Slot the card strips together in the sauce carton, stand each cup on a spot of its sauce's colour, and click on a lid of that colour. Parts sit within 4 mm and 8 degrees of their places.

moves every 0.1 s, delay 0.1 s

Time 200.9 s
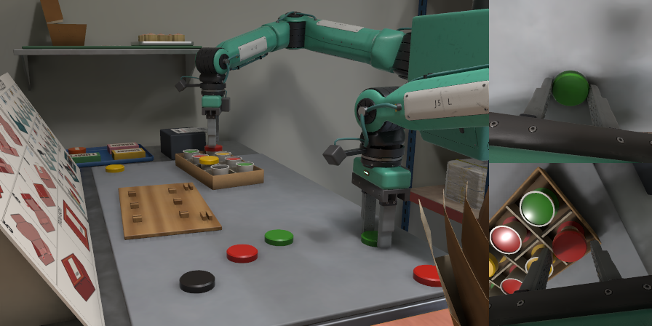C514 R479566579500600500506500600053e538490648 L556581444500600500478500598047e608507369

hold
hold
hold
R501500500
R501503500
R501506500
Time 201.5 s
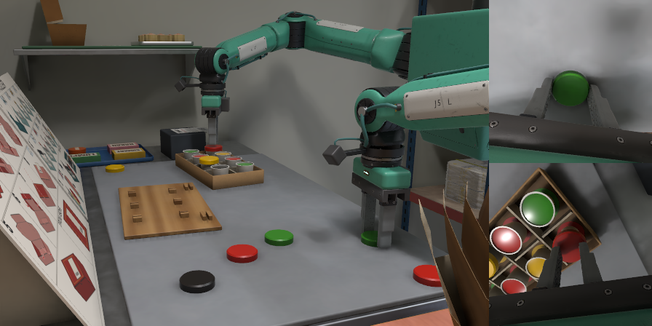C514 R478566579500600500506500600024e538490648 L555581444500600500478500598047e608507369

R501508500
R501509500
R501512500
R501516500
R501517501
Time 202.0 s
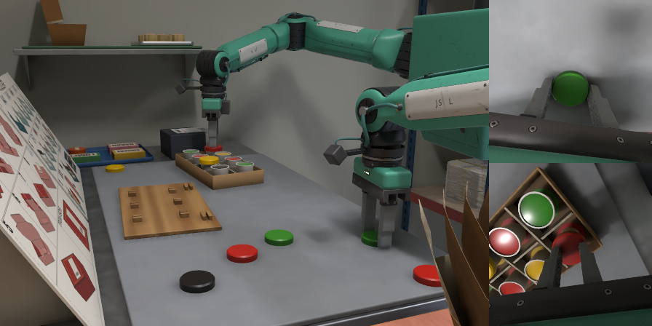C514 R479568579499600500506500600024e538491648 L556581444499600500478500598047e608507369

hold
hold
R501502501 L499493501
R499489500500500499538 L499484501
R486486496500500501500 L499469502
R471488492e486494478 L499458506
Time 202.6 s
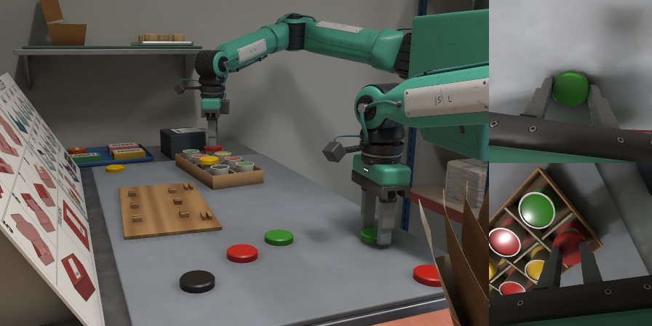C514 R478567579500600500505500600030e538492647 L555579444500600500478500598047e609506369

R460495488500500504500 L493455516
R453497486500500506500 L484460526e466478514
R450499486501500507500 L477473538e451478523
R449498487501500508500 L473486545
R450497486500500508500 L471495549
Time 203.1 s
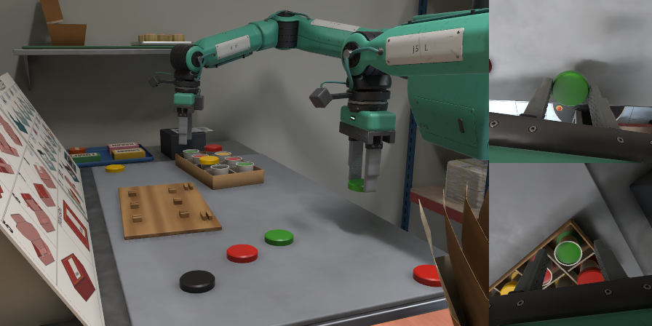C514 R457564573493600500506500600062e529491634 L549559454500600500478500598047e597496375

R450497486500500508500 L470498549
R450497486500500508500 L470499549
R451499486501500508500 L470500549e453496541
R453502486501500507500 L471500548e457497543
R457505487500500507500 L471499548e461498544
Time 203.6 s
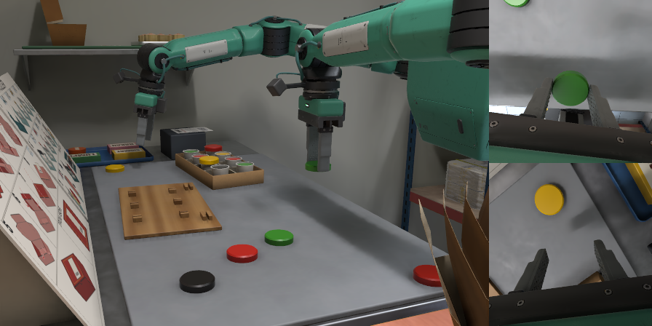C514 R431563566481598501506500600062e520496614 L534558479500600500478500598047e570493394

R467510491500500506500 L471499548e464501546
R478512494500500505500 L471499549e467502547
R490508497 L471499549e470503548
L471499548e473504550
R501499500 L470499548e476506551
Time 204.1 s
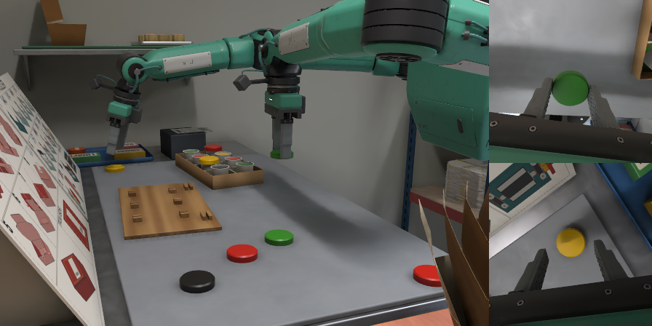C514 R415568562473596501506501600062e516504596 L517558507501600500478501598047e549493424

R502499500501500501500 L470500548e479506552
L471502546e483507550
R502499500 L473505543e486509549
L478508534e490510541
L484510524e494510529
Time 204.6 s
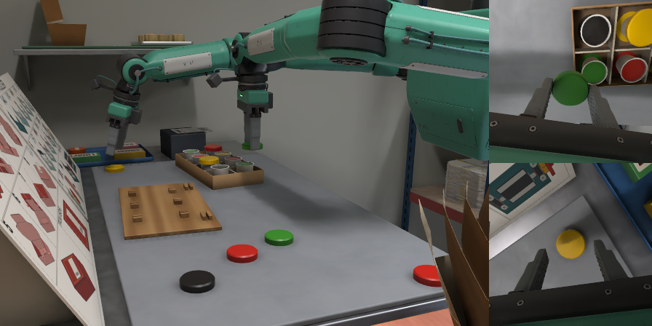C514 R415568562472596502506500600062e516504596 L503559530500600500478501598047e542495445

L492507512
hold
hold
hold
hold
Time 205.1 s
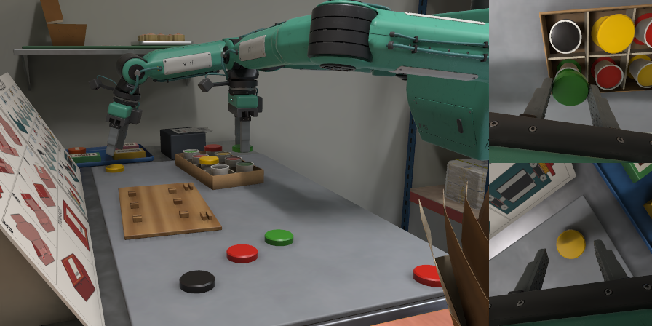C514 R415568562472596502506500600062e516504596 L499562537500600500478500598047e540497453

hold
hold
L501499498
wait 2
R502498500
hold
R502503499 L503503500
R501514499 L506511500
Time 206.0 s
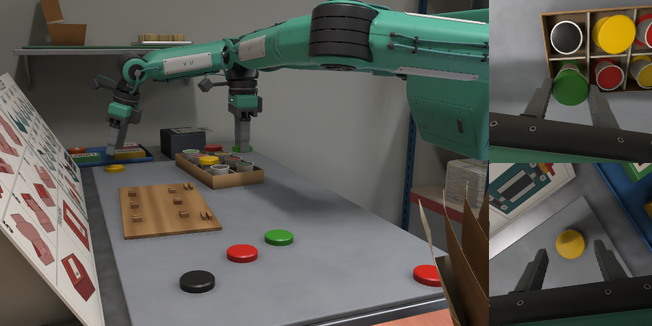C514 R415569562472596502506500600062e516505595 L499563536500600500478500598047e540497453

R500522498 L506516500
R500522499 L503515499
R501517499 L502511499
R502511500 L502508500
R503506499500500500476 L501505500
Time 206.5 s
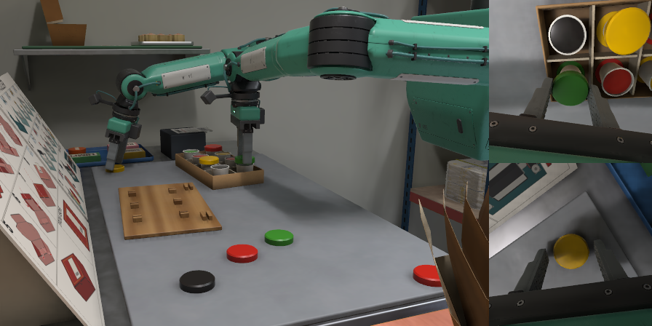C514 R414579561473596502506500600062e516511592 L500570537500600500478500598047e540501453

L501504499
L501506499
L501509499
R502499500 L501510499
L501510499
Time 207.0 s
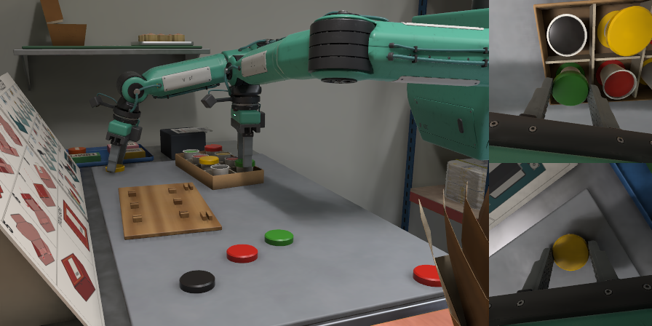C514 R414580561473596502506500600047e516511592 L500572537499600500478500598047e540502453

hold
hold
L501504499
L501500499500500499510e500500501
L501499499500500499505e500497502
Le500499501
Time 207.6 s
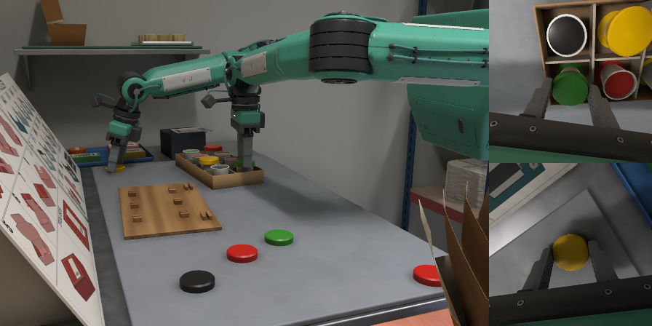C514 R414580561473596502506500600047e516512592 L500572536500600500478500598057e540503453

hold
R503497500 L502497500
R502491500 L501492499
R502483500 L501484497500500501510
R505470499 L501478484
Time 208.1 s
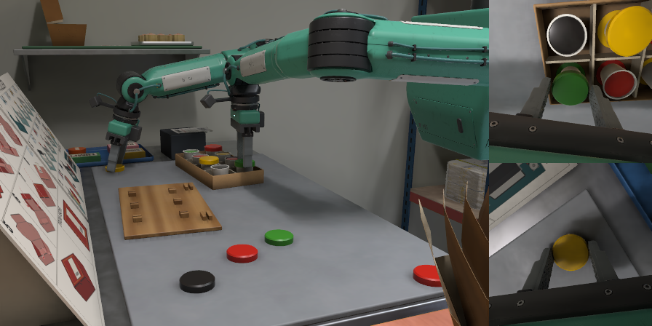C514 R414578562473596502506500600047e516510593 L500570537500600500478500598052e540500453

R509460500 L502477469500501502500
R519455500 L502483454500503503500e510488459
R531460500 L502491446500504504500e513493453
R543472503e512468546 L501497442500504504500e517497450
R551486503e515474546 L501499442499504504500e519499451
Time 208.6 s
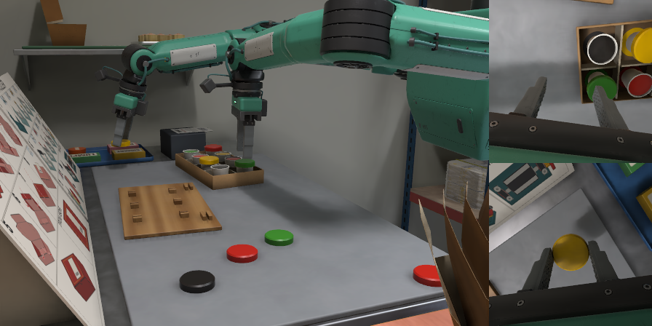C514 R423559562472596502506500600047e520493610 L500562517495600500482499598062e546495431

R556496503e516481543 L501499441499504504500e521499453
R557499502e516486539 L501499441499504504500e525502454
R557499502e517489535 L501499440499504504500e526502455
R557499502e516491531 L501499441499504504500e528502459
R556499503e516492529 L501499442500504504500e531502460
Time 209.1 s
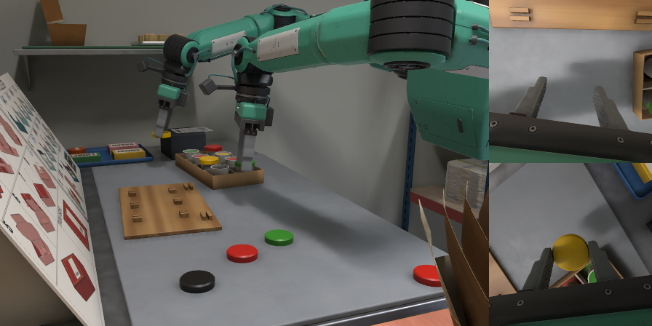C514 R448557563472596502506500600047e527486628 L500562489488599500489499599062e556495411

R556501503e516494526 L501500442500504504500e532504462
R554502503e515496523 L501499441499503504500e533505464
R551504502e513498520 L501499441499503505500e534505467
R542507501499500500500e509501515 L501499442499504505500e535505470
R531510501e505503509 L501500442499504504500e534506472
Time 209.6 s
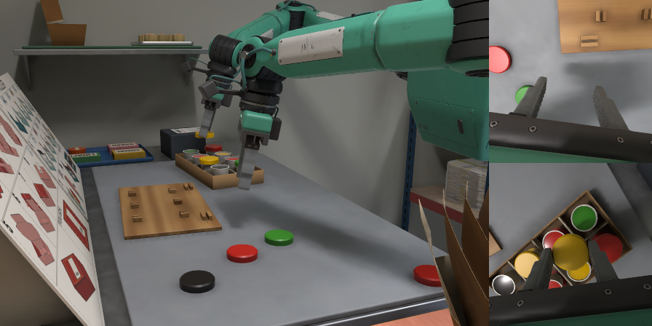C514 R478558564472596502506500600047e537482643 L499562456480598500497499600062e577497387

R517507501500500499500 L501505445499504504500e532510476
L501511449499504504500e529511480
L501517460499503503500e521512486
L501518475500502503500e511510493
L501513488
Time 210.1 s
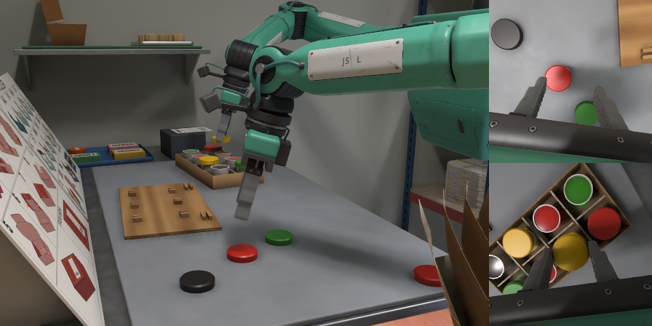C514 R484561564473596502506500600047e538483645 L499566432474597501503500600062e589501378

hold
hold
hold
hold
L500499501
R500500501 L500499502
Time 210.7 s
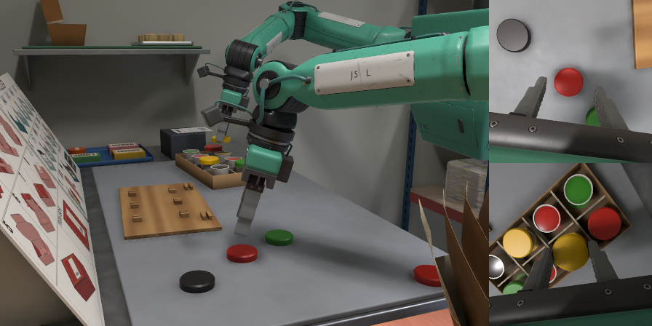C514 R484561564473596502506500600047e538483645 L499570429472596502504500600062e591502377

hold
hold
hold
R504507500 L501509500
R506515500 L501520499
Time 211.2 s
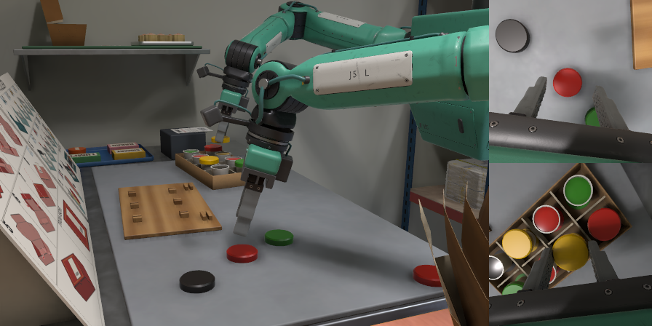C514 R484561565473596502506500600047e538483645 L499570429472596502504500600062e591503377

R505517500 L500524499
R502513500 L500521500
R502510501 L501515500
R501507501 L502510500499500500475
R501505500
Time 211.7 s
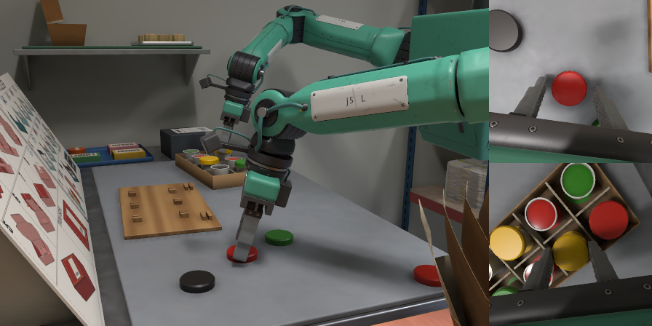C514 R485569565473596502506500600047e537487644 L499580429472596501504500600061e590507377

R501505500
R501508500
R501511501
R501512501
hold
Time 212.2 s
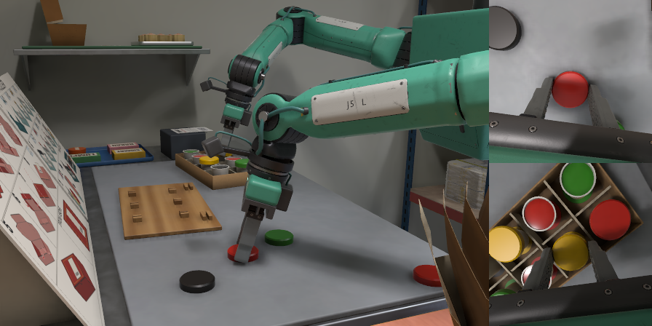C514 R485570565471596502506500600047e536487644 L499581429472596501504500600047e590507378

hold
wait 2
L499500500
hold
hold
L499500500500500500500
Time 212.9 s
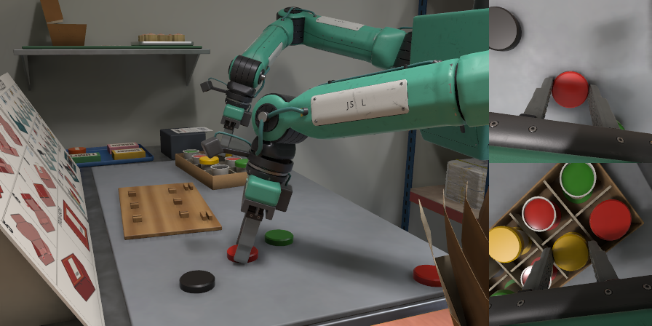C514 R485570564471596502506500600047e536487644 L499581429472596501504500600047e589507378

hold
hold
R501505501
R501501501500500499510
R501500501500500499506
hold
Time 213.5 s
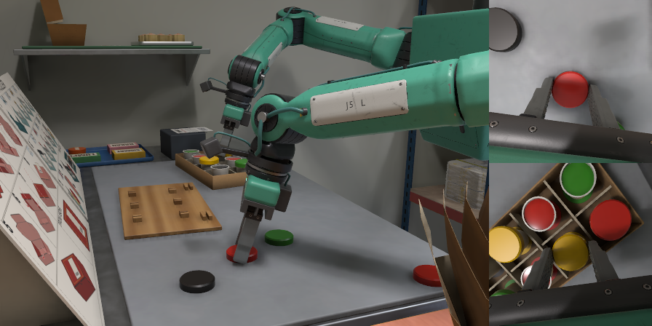C514 R485570565472596502506500600057e536487644 L499581429472596501504500600047e590507378

hold
R501497500 L501499501
R501491501e501494499 L501493501
R502484500 L501483501
R510474497500500499500 L501469502e501486500
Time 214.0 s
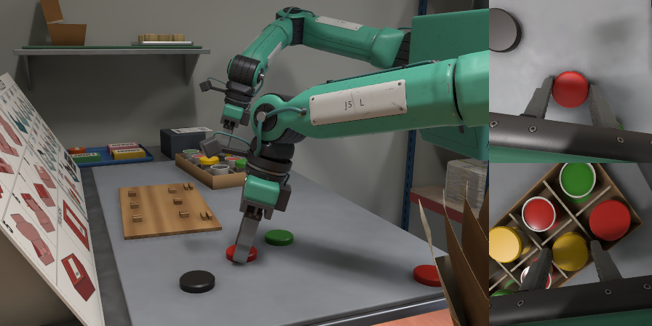C514 R485569565473596502506500600053e537487644 L499580429473596501504500600047e590507378

R519468493500500498500 L500459506e498483502
R533473487500500497500 L497456518e490482507
R545483482499500495500 L494459531e481482513
R551493479499500494500 L490473544e471485520
R553498479500500494500 L488486552
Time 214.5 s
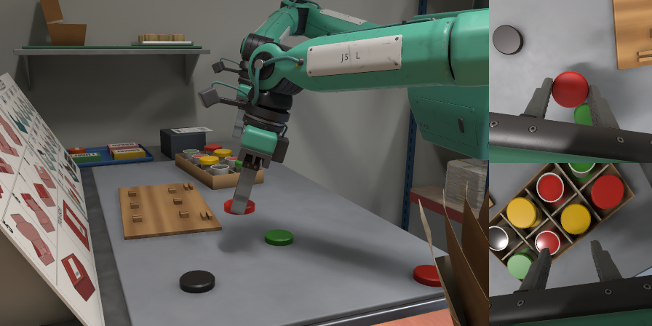C514 R500556559478597501506500600053e539479644 L497560438472596501504500600047e584497382

R554500478500500494500 L487496556
R554500478500500494500e491492483 L487499556
R554500478499500494500e491490479 L487499557
R554500478499500494500 L488499556
R554500478499500494500 L488499556e466497539
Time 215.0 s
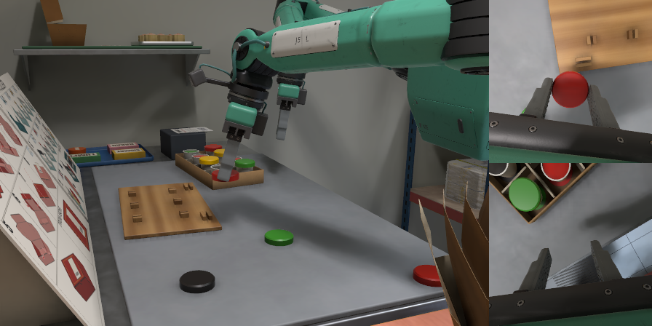C514 R525556548486599501506500600053e536475637 L491558464473596501504500600047e568495395

R553500478500500494500 L488499556e468497541
R552502479500500494500 L487499556e469499544
R549504480499500494500 L488500556e472502544
R540508484499500495500 L488499556e474501547
R529510488499500496500 L488499556
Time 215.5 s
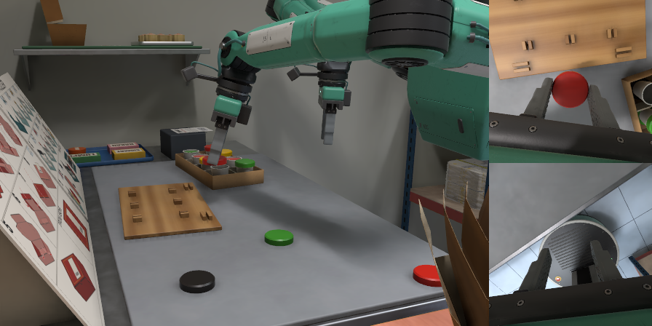C514 R553558536497600500506500600053e528472618 L484558496473596501504500600047e550494422

R516507494 L487499556
R506503498 L487499556
L488499555e484504554
L488499555e488503555
L488498555e491504557
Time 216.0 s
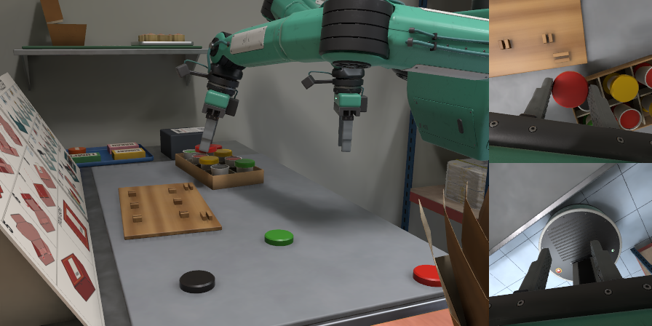C514 R559561534500600500506500600053e527473614 L477558525473596501504500600047e541496449

L488499555e494508559
L488501553e497509561
L489504550
L492508541
L494510529
